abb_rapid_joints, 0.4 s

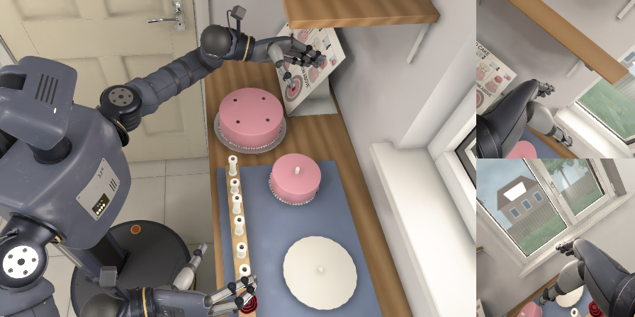R joints 44 39 -10 137 -132 68 -82, 493 -119 337, 37 91 -21, 92 -32 21, 96, tips 15 -12 123, 21 106 124, 4 106 125, -13 107 122, -28 104 102. L joints 76 66 -26 124 45 -92 124, 531 348 424, 87 -39 -29, -42 -91 -2, 96, tips 15 12 123, 21 -106 124, 4 -106 125, -13 -107 122, -28 -104 102. Torso joints 618. Base. Camera 571 -316 980, -16 55 -82, 95 31 2
T_ROB_R: MoveAbsJ [44.0,39.1,-10.0,137.0,-132.1,67.6,-81.6], vmax, fine, tool0;
T_ROB_R: g_MoveTo 96.0;
T_ROB_R: Set_thumb [14.9,-12.1,123.1];
T_ROB_R: Set_index [21.1,105.6,124.2];
T_ROB_R: Set_middle [3.9,106.3,125.3];
T_ROB_R: Set_ring [-12.6,106.7,121.6];
T_ROB_R: Set_little [-28.2,104.4,102.2];
T_ROB_L: MoveAbsJ [75.9,66.1,-26.2,124.0,44.8,-91.9,123.7], vmax, fine, tool0;
T_ROB_L: g_MoveTo 96.0;
T_ROB_L: Set_thumb [15.0,12.0,123.1];
T_ROB_L: Set_index [21.1,-105.6,124.2];
T_ROB_L: Set_middle [4.0,-106.2,125.3];
T_ROB_L: Set_ring [-12.6,-106.9,121.5];
T_ROB_L: Set_little [-28.2,-104.4,102.2];
Set_torso [618.1];
Set_base [0.0,0.0,0.0];

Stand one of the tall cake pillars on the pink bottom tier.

T_ROB_L: MoveAbsJ [74.0,76.0,-30.6,127.5,56.9,-80.8,113.2], vmax, fine, tool0;
Set_base [0.1,0.0,0.0];
